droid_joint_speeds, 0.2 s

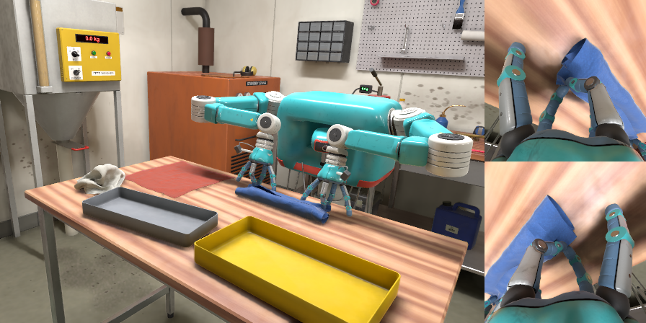R joints 83 45 -75 132 69 -90 -78, 363 -111 32, 29 1 -96, -96 -4 -29, 0, tips 0 -6 120, 75 0 122, 0 5 120, -75 0 122. L joints 78 52 -72 137 -111 92 102, 357 153 31, 28 1 -96, 96 3 28, 0, tips 0 10 122, 76 0 122, 0 -2 119, -76 0 122. Torso joints 381. Base. Camera 1286 588 450, -74 -61 -28, -65 76 4

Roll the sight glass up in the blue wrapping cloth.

[-0.01, -0.01, -0.01, 0.02, -0.02, 0.00, 0.02, 1.00, 0.000, -0.120, 0.060, 0.060, 0.000, -0.030, 0.000, 0.156, 0.106, -0.060, 0.000, -0.030, -0.02, 0.00, -0.01, 0.03, -0.04, 0.00, 0.03, 1.00, 0.000, 0.123, 0.062, 0.060, 0.000, -0.030, 0.000, -0.156, 0.100, -0.065, 0.000, -0.035, 0.000, 0.000, 0.000, 0.00]
